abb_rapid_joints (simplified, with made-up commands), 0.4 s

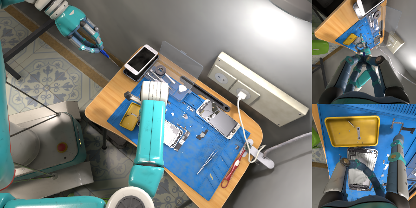R joints 104 44 -80 89 88 -81 68, 563 -108 31, -1 0 -100, 100 0 -1, 0, tips 0 -5 111, 84 0 118, 0 6 111, -87 0 116. L joints 79 46 -23 144 -116 100 141, 452 89 230, 50 -51 -70, 67 74 -5, 4, tips 0 8 123, 8 0 123, 0 -9 123, -10 0 123. Torso joints 44. Base. Camera 474 -329 785, 15 33 -93, 95 -30 5
T_ROB_R: MoveAbsJ [104.0,43.9,-79.7,89.5,87.9,-81.2,68.1], v10, fine, tool0;
T_ROB_R: g_MoveTo 0.0;
T_ROB_R: Set_thumb [0.0,-4.7,110.6];
T_ROB_R: Set_index [83.7,0.0,118.3];
T_ROB_R: Set_middle [0.0,5.8,110.6];
T_ROB_R: Set_ring [-86.6,0.0,116.5];
T_ROB_L: MoveAbsJ [79.2,46.1,-23.2,143.8,-116.1,99.6,140.7], v10, fine, tool0;
T_ROB_L: g_MoveTo 3.8;
T_ROB_L: Set_thumb [0.0,8.4,122.6];
T_ROB_L: Set_index [8.4,0.0,123.0];
T_ROB_L: Set_middle [0.0,-8.8,123.1];
T_ROB_L: Set_ring [-9.7,0.0,123.5];
Set_torso [43.7];
Set_base [0.0,0.0,0.0];

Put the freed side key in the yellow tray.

T_ROB_R: MoveAbsJ [104.3,44.2,-79.4,91.2,88.1,-81.9,62.1], v30, fine, tool0;
T_ROB_R: Set_thumb [0.0,-2.4,108.8];
T_ROB_R: Set_index [86.5,0.0,116.3];
T_ROB_R: Set_middle [0.0,1.0,107.4];
T_ROB_L: g_MoveTo 0.0;
T_ROB_L: Set_thumb [0.0,1.0,118.5];
T_ROB_L: Set_index [-3.7,-2.0,115.9];
T_ROB_L: Set_middle [1.0,4.2,115.6];
T_ROB_L: Set_ring [3.3,-2.0,116.5];
